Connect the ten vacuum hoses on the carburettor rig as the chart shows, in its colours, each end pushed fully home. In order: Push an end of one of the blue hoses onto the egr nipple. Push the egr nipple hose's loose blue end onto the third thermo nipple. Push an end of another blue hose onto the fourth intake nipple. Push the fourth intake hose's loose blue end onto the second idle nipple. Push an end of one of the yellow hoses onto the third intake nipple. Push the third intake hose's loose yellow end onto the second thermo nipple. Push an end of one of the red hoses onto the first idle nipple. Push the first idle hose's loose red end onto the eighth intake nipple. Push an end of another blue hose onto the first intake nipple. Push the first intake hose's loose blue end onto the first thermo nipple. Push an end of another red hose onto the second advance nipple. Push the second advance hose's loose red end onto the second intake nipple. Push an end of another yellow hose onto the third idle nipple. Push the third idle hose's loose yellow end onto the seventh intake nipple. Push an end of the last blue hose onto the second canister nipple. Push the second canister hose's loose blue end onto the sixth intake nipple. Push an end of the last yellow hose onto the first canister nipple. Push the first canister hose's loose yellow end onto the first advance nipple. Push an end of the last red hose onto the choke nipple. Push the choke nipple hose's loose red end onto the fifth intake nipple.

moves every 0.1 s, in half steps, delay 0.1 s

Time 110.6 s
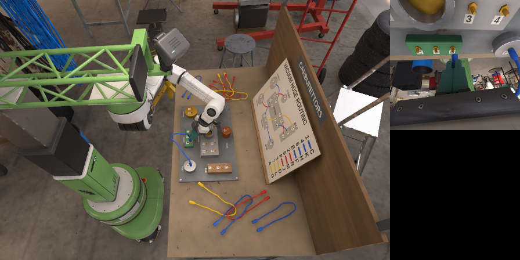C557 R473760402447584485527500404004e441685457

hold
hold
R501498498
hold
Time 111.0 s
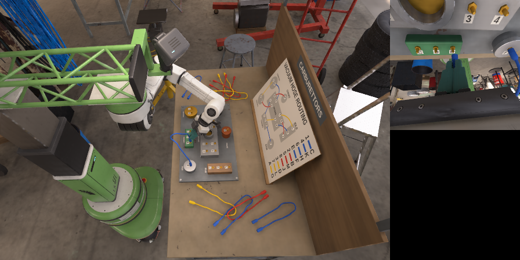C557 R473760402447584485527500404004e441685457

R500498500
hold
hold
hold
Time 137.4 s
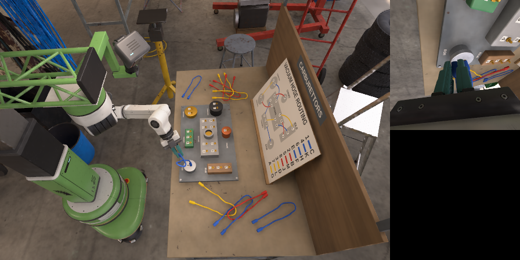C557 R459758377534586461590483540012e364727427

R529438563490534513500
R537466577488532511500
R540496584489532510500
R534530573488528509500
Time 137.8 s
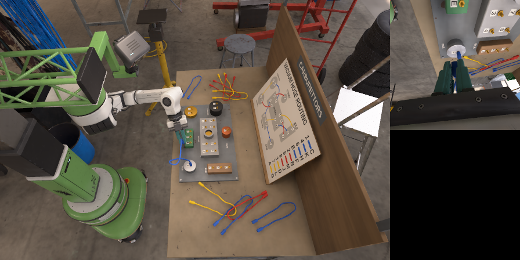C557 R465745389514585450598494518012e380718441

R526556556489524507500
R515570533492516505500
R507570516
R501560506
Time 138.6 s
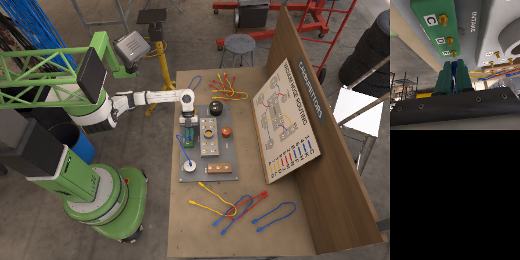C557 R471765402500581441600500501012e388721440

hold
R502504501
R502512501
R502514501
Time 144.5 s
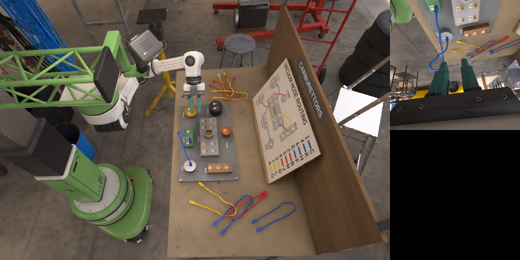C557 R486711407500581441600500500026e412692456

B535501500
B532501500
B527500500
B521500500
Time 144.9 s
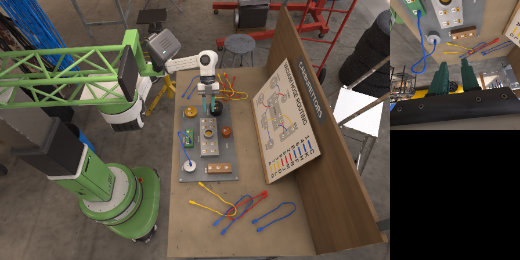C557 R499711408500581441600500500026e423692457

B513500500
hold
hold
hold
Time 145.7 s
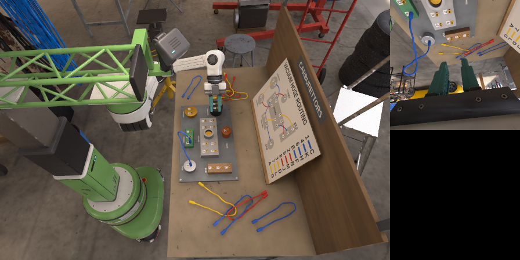C557 R505711407500581441600500500026e430692457

R506510457500494507500
R508514441501486517500
R509518437501480524500e538494500
R510518435504476528500
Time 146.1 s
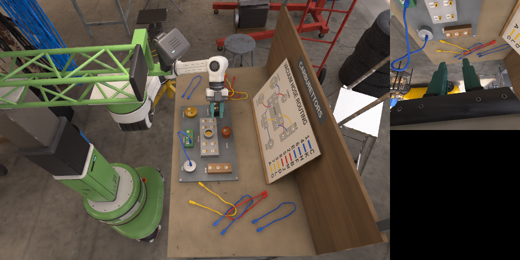C557 R507713398497581442599509507030e433693456

R509516437503476530500
R509516437503476530500
R508518439504476528500
R508518439505476529500e552492492
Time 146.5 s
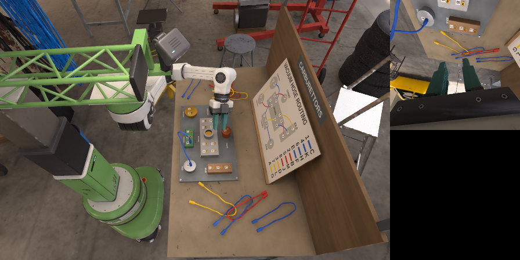C557 R509717385489581443592530525030e443692456

R509516437505476529500e552490492
R509516437506476528500e554492489
R508518439506476528500e554498484
R508518439506476528500e557498481
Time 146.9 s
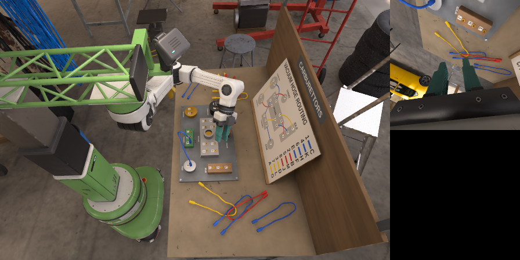C557 R510721371482581444578546541030e455690453

R508516439508476529500
R509516437508476529500
R508516439508476529500
R508516439509476527500
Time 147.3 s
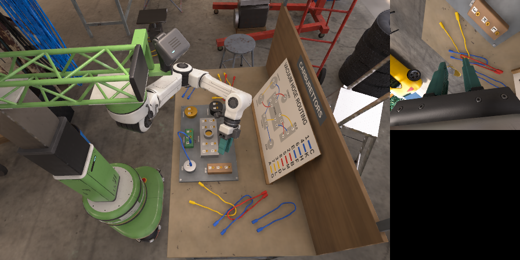C557 R512725358475579445559558557030e467690449

R508516439511476528500e558496468
R509518437511478528500e559492466
R509518437511478528500
R509518437511476528500
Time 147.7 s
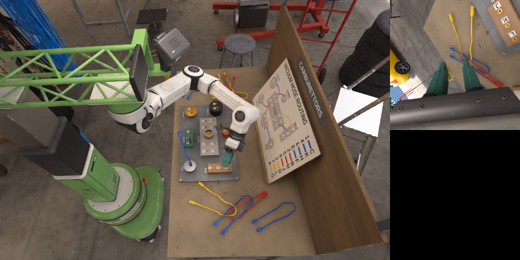C557 R514729345467578446535563570030e480689442

R508516439512476526500
R508516439512478526500
R508518439514478527500
R508520439514478527500e548500450
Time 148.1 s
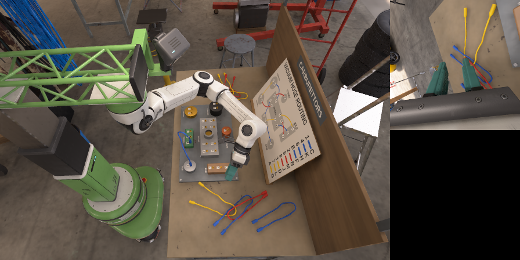C557 R515732332461575447510560579030e491690432

R508518439515478526500
R509520440515478526500
R508522439515478526500
R507524440516478527500
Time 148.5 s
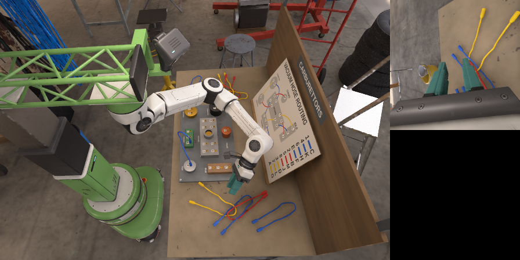C557 R517737319454573449485551585030e500691421

R507526443516480527500e534506441
R509530444516480527500e530508441
R507534448517480525500e524512442
R504540453517480525500e519518443
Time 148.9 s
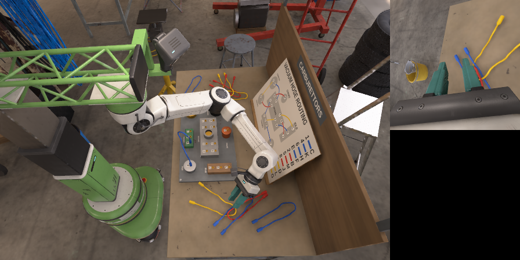C557 R519743307448569450464535587030e507693408

R505546458519480526500e513524445
R504552467519480526500e508526449
R499558471519480526500e505526454
R495564474517482522500
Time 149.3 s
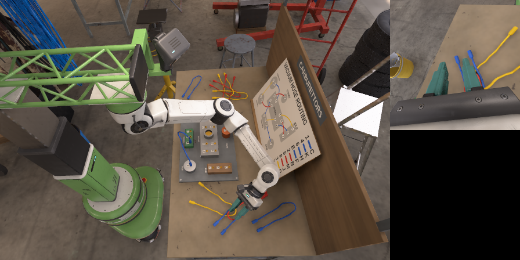C557 R520753298441565452447514584030e510697396

R489566472514486518500
R482558472510492511500
R477548476
R482528487
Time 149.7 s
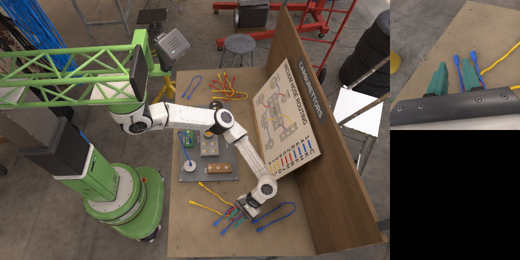C557 R517766293438563453439500579030e510704387

hold
hold
hold
R486516489500494500500
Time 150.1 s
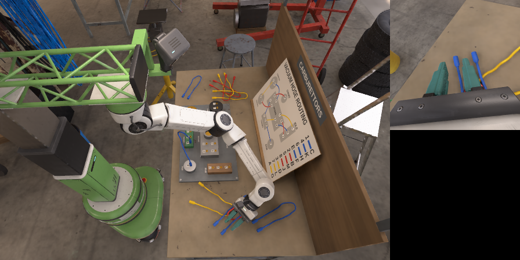C557 R515769292438563453439500579030e509707386

R472532478500488500500
R466540474500490500500e484524499
R473538479498492499500e489520495
R482534487
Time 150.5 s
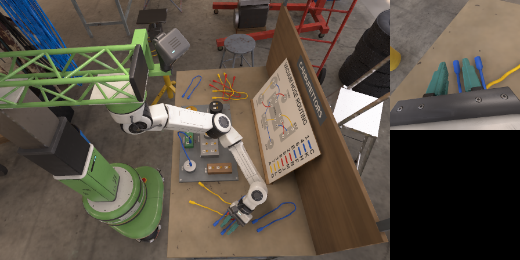C557 R510775287441563449434500575030e507710386

R488528493
R495514497
R498504499
R500500500501500498470
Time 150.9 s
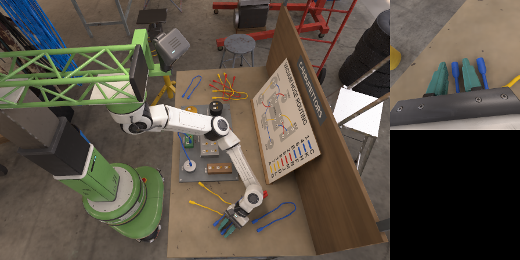C557 R508780286442563448433500575030e505714385

hold
hold
hold
hold
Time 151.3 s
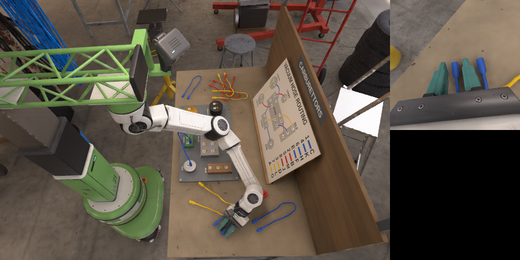C557 R508780286442563448433500575028e505713385

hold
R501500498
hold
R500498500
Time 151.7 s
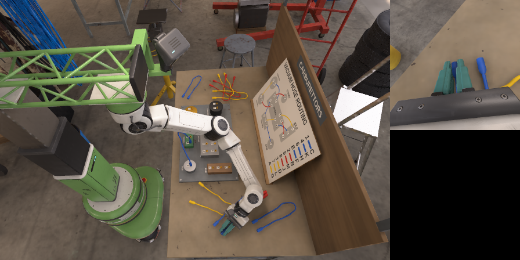C557 R508780286442563448433500575012e505713385

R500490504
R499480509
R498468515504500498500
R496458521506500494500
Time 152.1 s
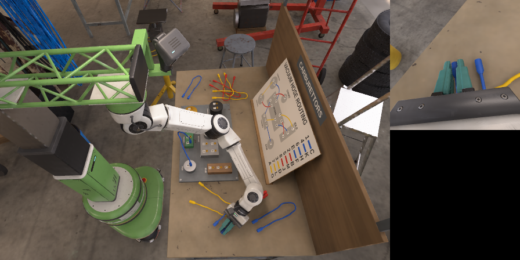C557 R508776288443564449433500575013e506711387

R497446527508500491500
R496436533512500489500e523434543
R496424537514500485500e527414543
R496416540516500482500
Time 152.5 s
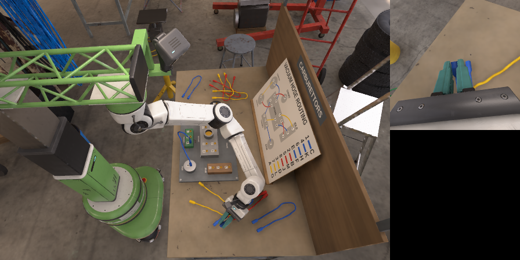C557 R507763294449573454433500574012e510698396

R496414540520500479500
R497416538521502478500
R498418537522502476500e521386508
R500420533521500478500e516384501
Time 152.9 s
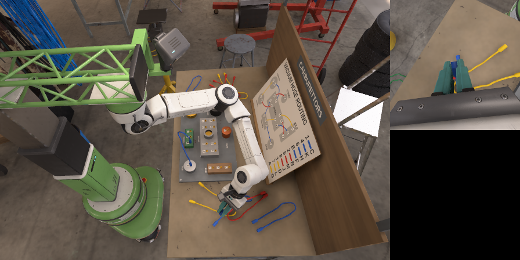C557 R507747302461585464433501575012e514681401

R499420528520500479500e511390497
R500422526518500483500e502402497
R499424525514500485500e496412500
R498424522512500489500e491422504
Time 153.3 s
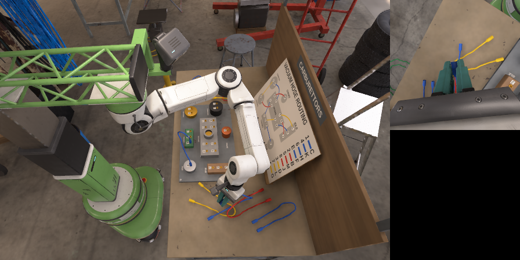C557 R507731308474594476433501574012e516658401

R495422523510500492500e486430510
R499422521506500494500e483440513
R497422520e480448521
R496424518e479458522
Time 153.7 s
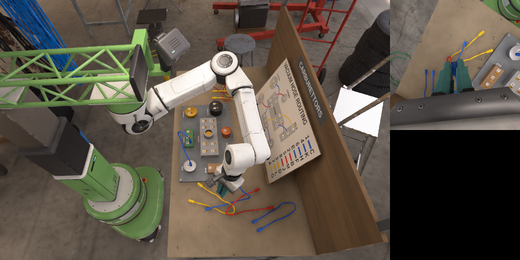C557 R506714312480596481433500574012e513643403

R497432517e480464521
R498440515e482470517
R498450511e485474512
R496458510
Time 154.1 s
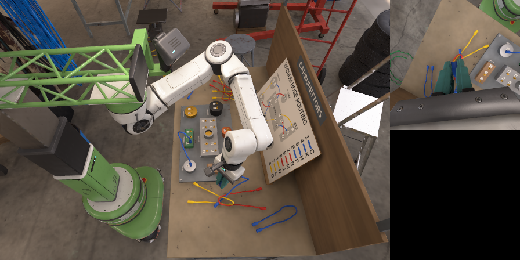C557 R506700316480596481433500574012e509635408

R497468508
R500478504
R501488503
hold
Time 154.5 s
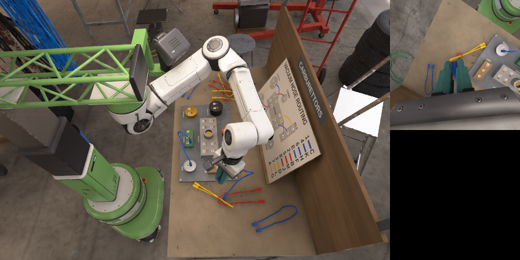C557 R505695317480596481433500574012e507631410

hold
hold
hold
hold
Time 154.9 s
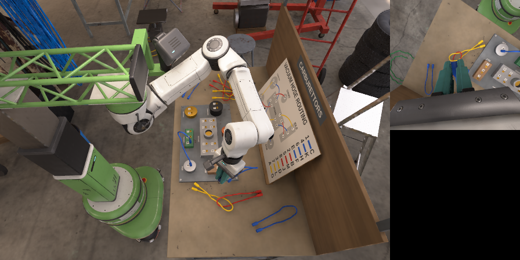C557 R505694317480596481433500574012e507631410

hold
hold
hold
hold
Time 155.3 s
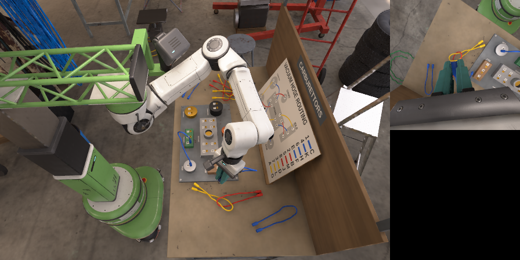C557 R505694317480596481433500574012e507631410

hold
hold
hold
hold
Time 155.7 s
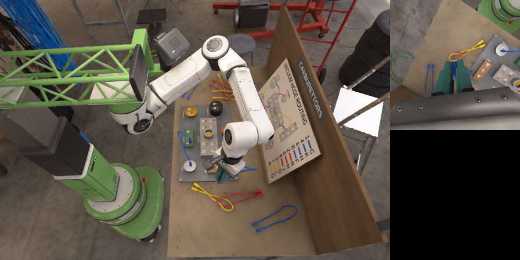C557 R505694317480596481433500574012e507631410

hold
hold
hold
hold
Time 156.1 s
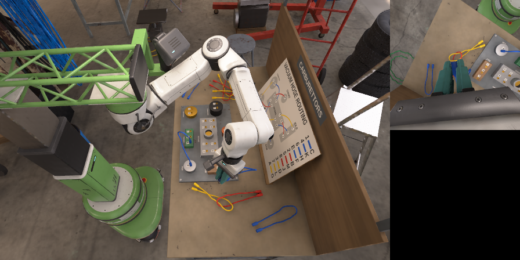C557 R505694317480596481433500574012e507631410

hold
hold
hold
hold
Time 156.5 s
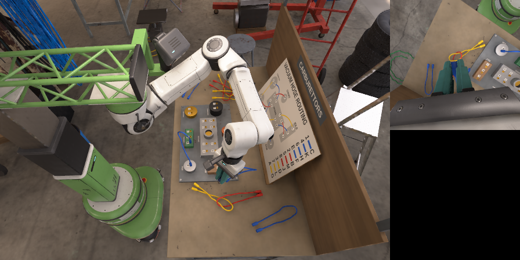C557 R505694317480596481433500574012e507631410

hold
hold
hold
hold
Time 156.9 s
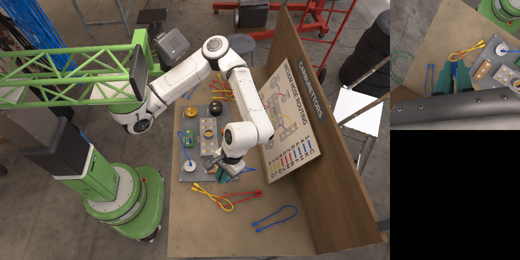C557 R505694317480596481433500574012e507631410

hold
hold
hold
hold
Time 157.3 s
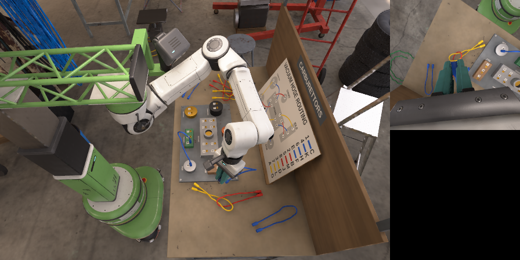C557 R505694317480596481433500574012e507631410

hold
hold
hold
hold
hold
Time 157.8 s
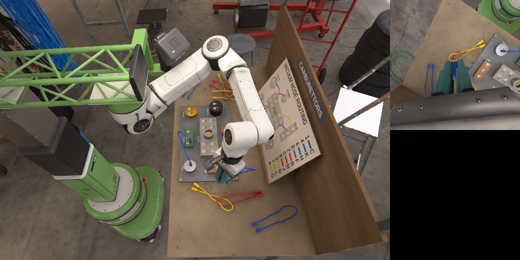C557 R505694317480596481433500574012e507631410

Re507520500
Re513542501
Re517558503
Re516558501
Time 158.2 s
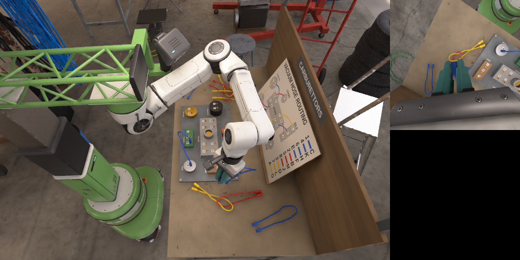C557 R505694317479596481433500574012e508635410

Re515558498
R502500501501504498500
R502502504499508497500
R504500509495510497500
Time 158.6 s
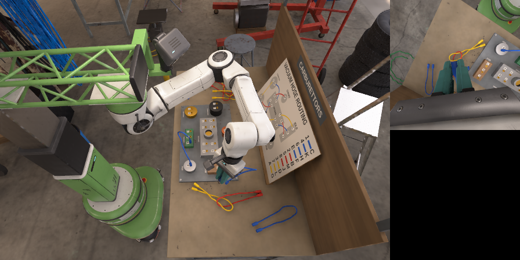C557 R506694317480596482435500576012e511646410

R507502516492514497500
R509502520493520496500
R511504524492524495500
R514504527488528493500
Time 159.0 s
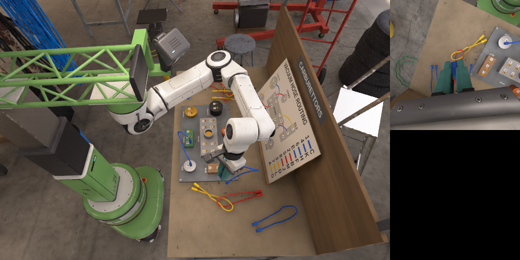C557 R507695321480596479444506583012e509649414

R516504531486532492500
R516504531487534490500
R517504534487536490500
R517504534486534489500
